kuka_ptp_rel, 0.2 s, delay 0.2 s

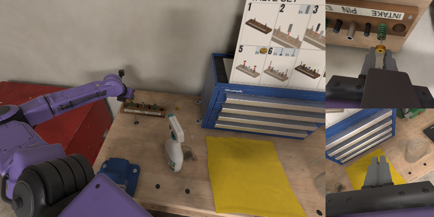R joints 125 77 89 138 -73 -94 -93, 461 -227 1272, 76 7 -64, 9 -100 -1, 4. L joints 136 99 32 107 -106 -62 -121, 505 534 974, 52 20 -83, -35 94 0, 20. Torso joints 832. Base. Head 35 48. Camera 115 45 1546, 55 38 -74, 57 -82 0

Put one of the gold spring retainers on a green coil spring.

R: GRIP(3.9)
L: PTP_REL {A1 -0.18, A2 -0.71, A3 -0.67, A4 -0.41, A5 -0.34, A6 1.04, A7 0.29}
L: GRIP(14.9)
